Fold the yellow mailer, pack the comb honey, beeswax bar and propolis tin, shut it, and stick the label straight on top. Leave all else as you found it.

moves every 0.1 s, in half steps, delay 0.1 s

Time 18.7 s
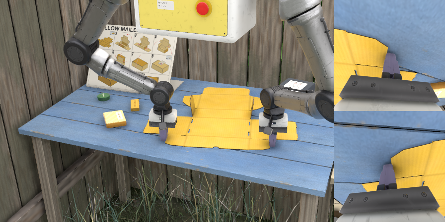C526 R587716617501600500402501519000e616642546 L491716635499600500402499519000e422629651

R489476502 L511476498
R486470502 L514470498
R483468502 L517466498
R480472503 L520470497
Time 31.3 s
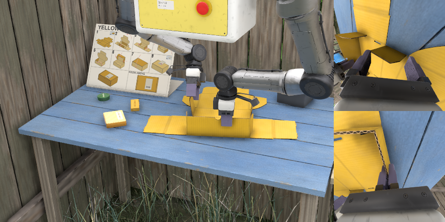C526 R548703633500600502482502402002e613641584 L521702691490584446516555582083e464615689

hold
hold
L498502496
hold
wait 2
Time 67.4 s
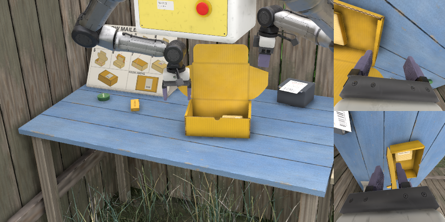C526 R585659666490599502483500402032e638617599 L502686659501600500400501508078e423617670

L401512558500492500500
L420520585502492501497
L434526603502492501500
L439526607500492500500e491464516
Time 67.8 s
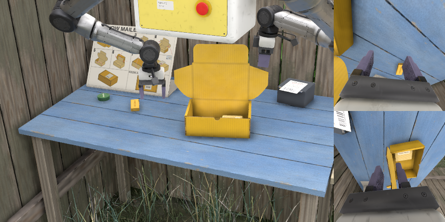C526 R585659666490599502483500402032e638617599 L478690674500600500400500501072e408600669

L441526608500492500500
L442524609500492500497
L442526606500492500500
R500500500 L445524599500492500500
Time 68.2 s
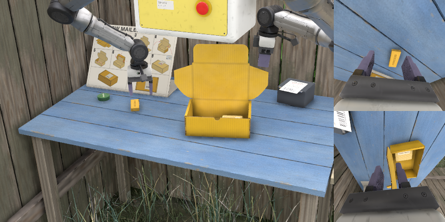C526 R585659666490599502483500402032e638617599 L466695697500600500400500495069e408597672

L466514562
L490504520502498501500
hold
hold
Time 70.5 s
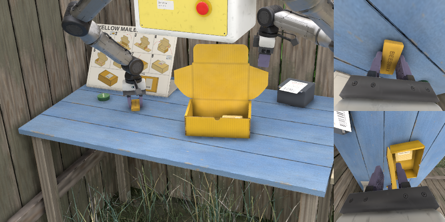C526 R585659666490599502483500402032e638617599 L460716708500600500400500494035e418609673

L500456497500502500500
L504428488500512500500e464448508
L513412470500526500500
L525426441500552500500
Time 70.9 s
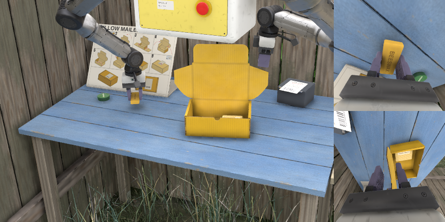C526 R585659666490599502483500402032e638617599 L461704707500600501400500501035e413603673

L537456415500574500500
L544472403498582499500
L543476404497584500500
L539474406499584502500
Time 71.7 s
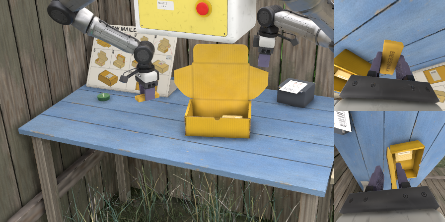C526 R585659666490599502483500402032e638617599 L477689668500600501462499593035e408598672

L595486451497558500500
L613494477499540502500
L618498500500524500500
L620500508500518500500
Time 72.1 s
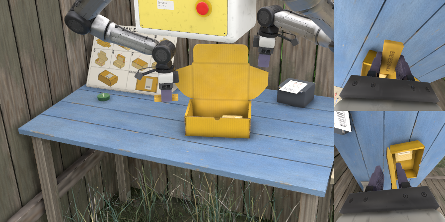C526 R586659666490599502483500402032e638617599 L501686659500600500501500600035e427612678

L620500508500518500500e608546529
L620504508501518498500e612538525
L612516507501516498500e606534515
L579554505500512500500
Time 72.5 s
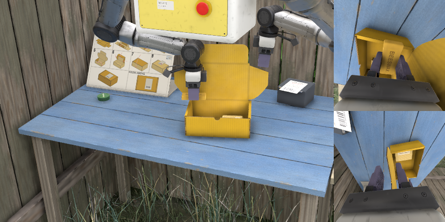C526 R586659666490599502483500402032e638617599 L524687660500600500513500599035e445619682

L543592503
L514612498500502500500
L501612498
L497580500
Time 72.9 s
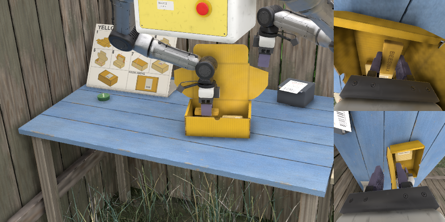C526 R585659666490599502483500402032e638617599 L533710661500600500518500598035e460629676

L497540500501500498511
L496512502
L497504500500500500500
hold
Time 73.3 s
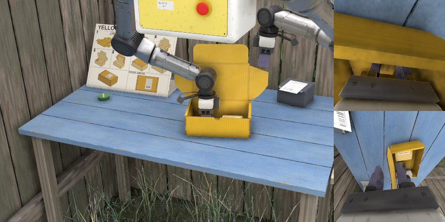C526 R585659666490599502483500402032e638617599 L532715661500600500518500598037e461631674

hold
hold
L497490500
L499446502
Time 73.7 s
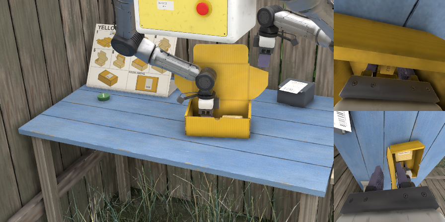C526 R585659666490599502483500402032e638617599 L532714660500600500518500598046e461631674

L499398502e476464535
L489378502500494500500e465456539
L470386500500486500505
L430424497499472502500
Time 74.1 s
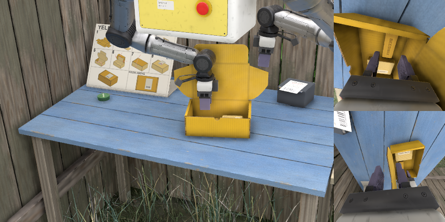C526 R586659666490599502483500402032e638617599 L531694661501600500515500599046e456625680

L392464496499458502510
L372488496500450500500
L371498498500448500506
L372502500500448500500
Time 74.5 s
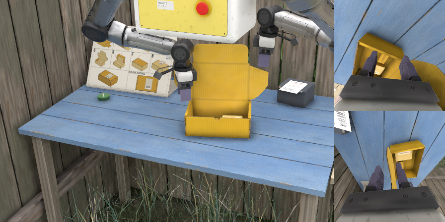C526 R585659666490599502483500402032e638617599 L508686660500600500484500599060e435617678

L374502510500448500504
L383506534500452500500e415424480
L394510563500456500503
L407512585500462500500
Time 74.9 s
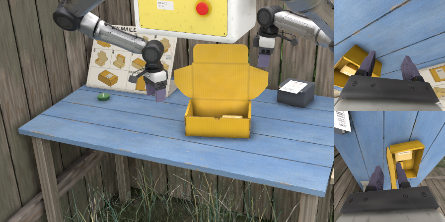C526 R585659666490599502483500402032e638617599 L482687666500600500449500586067e412603672

L414516590499464502503
L416516594500466500500
L417514596500466500503
L417514596500466500500
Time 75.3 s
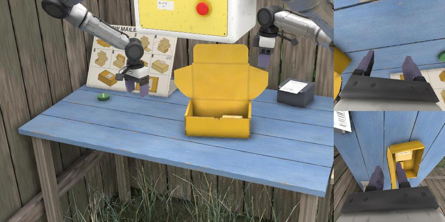C526 R586659666490599502483500402032e638617599 L463690686500600500427500569073e404591671

L417516596500466500503
L416516597500466500500
L417514596502466501503
L417516596502464501500
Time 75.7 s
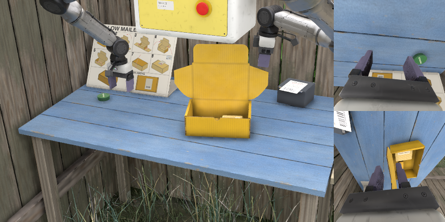C526 R585659666490599502483500402032e638617599 L445694707500600500412501548079e403588671

L419516594500464500503
L416516594500466500500
L423514588502468501500
L454508553502480501500e525520517
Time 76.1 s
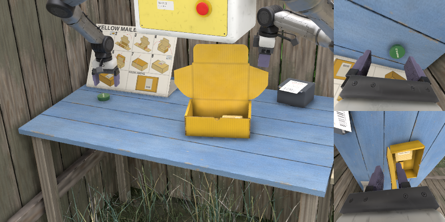C526 R585659666490599502483500402032e638617599 L426697730501600500402501520082e408594674

L485504516
hold
hold
hold
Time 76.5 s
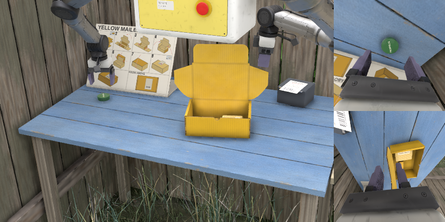C526 R585659666490599502483500402032e638617599 L424698732500600500401500517082e410595675

L500530503
L499562504
L504576501
L502570501500500500482
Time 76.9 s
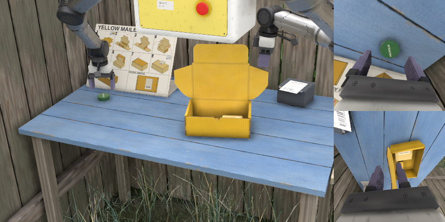C526 R585659666490599502483500402032e638617599 L424706733500600500402500517082e414600676

L500550500
L500526500
L499510502
hold
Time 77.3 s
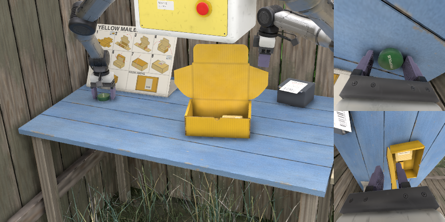C526 R585659666490599502483500402032e638617599 L424715733500600500402500517064e423611676

L500500500
L501500498500500500489
hold
hold
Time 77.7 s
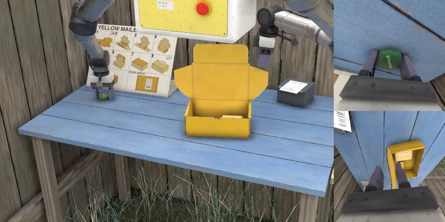C526 R585659666490599502483500402032e638617599 L424716733500600500402500517055e423611676

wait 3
L500480500500500500496
L501456498
L507428490
L525414471
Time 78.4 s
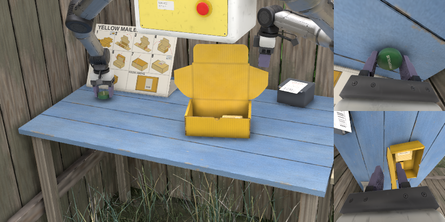C526 R586659666490599502483500402032e638617599 L424709733500600501402500517055e415602676

L549432442e438422486
L570462418498500499505e460446490
L581480406
L583484407
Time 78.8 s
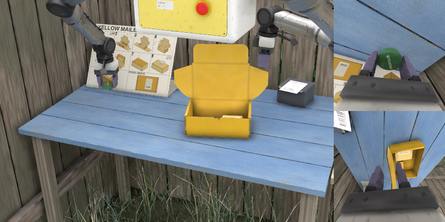C526 R585659666490599502483500402032e638617599 L433697722500600501402500517054e406591673

L581484406
L581484406
L581484406
L580484408
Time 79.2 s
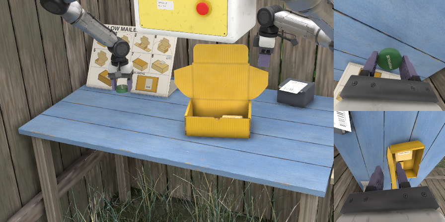C526 R585659666490599502483500402032e638617599 L451693701500600501402500517054e403588671

L582484409
L582484409
L582484409
L580484408e527548501
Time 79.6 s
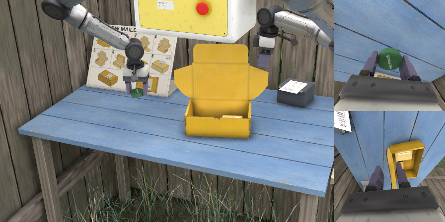C526 R585659666490599502483500402032e638617599 L470689678500600500402500517054e405596669

L584486413e539558502
L591488423e550570500
L603492437e567580501
L612496452e585584504
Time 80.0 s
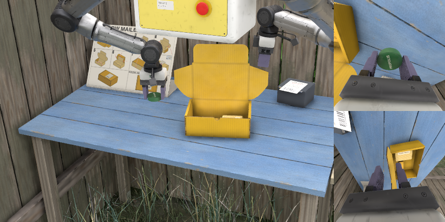C526 R585659666490599502483500402032e638617599 L489686660500600500401500517054e416611670

L618498464
L619500470
L619504470
L611516469e610560493
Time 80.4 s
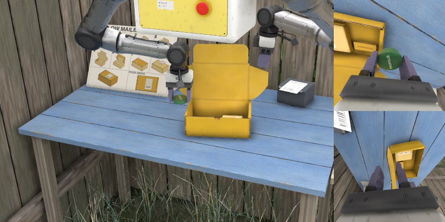C526 R585659666490599502483500402032e638617599 L511686653500600500402500517054e432624670

L583552477e584546486
L547590488e555536474
L518614493e531528469
L501614498e523524470
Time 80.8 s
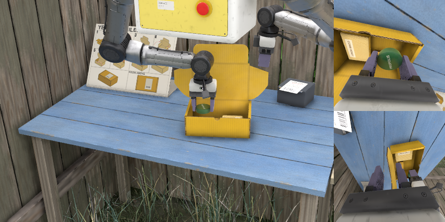C526 R586659666490599502483500402032e638617599 L529697648500600500401500517054e451635666

L497580500
L497540500500500500512
L496514502
hold
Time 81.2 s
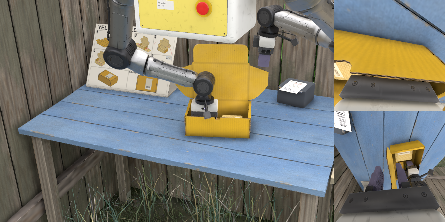C526 R585659666490599502483500402032e638617599 L530715647500600500401500517054e455638661

hold
hold
L500500500
L500492500
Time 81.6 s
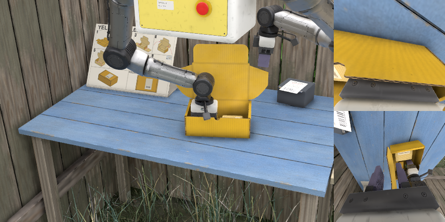C526 R585659666490599502483500402032e638617599 L529715647500600500401500517066e454638661

L500448500
L500400500500502500500
L496378505501506498500e478470539
L491380508501514498496e481464545
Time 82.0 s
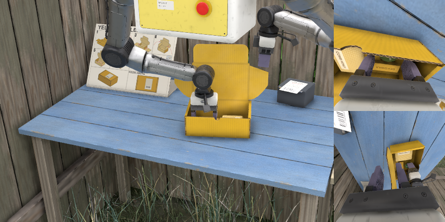C526 R585659666490599502483500402032e638617599 L529704647500600500402500518066e452636663

L474386518503536500500e472452554
L457396527503560500500
L443406535504576498500
L440414540504582498496
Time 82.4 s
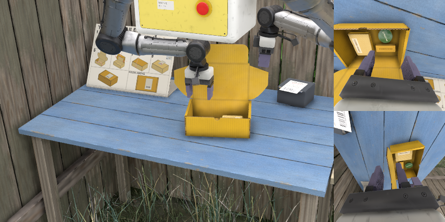C526 R586659666490599502483500402032e638617599 L524679651502600502409501542063e446626675

L445424543504584498500
L451436551502584497496
L463454562502584497500
L476474572502584497497e459420527
